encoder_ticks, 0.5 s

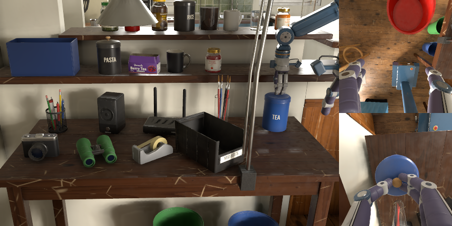R joints 142 50 76 -43 -60 -102, 521 -553 173, 0 0 -100, 0 100 0, 10, tips 0 -13 145, 12 14 146, -12 14 146. L joints 135 0 52 0 -82 90, 662 225 359, 0 0 -100, 0 -100 0, 126, tips 0 75 145, 12 -74 147, -12 -74 147. Torso joints 665. Camera 1039 875 642, -3 -93 -37, -100 3 0
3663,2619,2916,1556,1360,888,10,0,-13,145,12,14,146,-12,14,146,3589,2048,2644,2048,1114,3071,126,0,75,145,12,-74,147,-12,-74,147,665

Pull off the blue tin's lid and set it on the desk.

3688,2616,2912,1554,1332,889,0,0,4,136,12,1,140,-12,-1,141,3588,2049,2643,2048,1114,3071,126,0,75,145,12,-74,147,-12,-74,147,665
